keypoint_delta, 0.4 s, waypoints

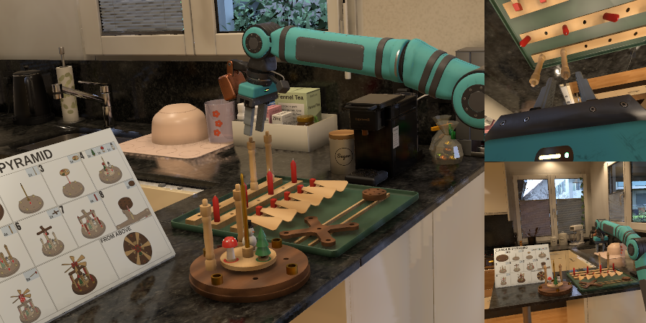R 1 379 1798, -18 98 12, -59 -1 -81, 40. Camera 1469, -2 25 97, 100 8 0

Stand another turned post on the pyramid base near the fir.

R489538507501500501502501500
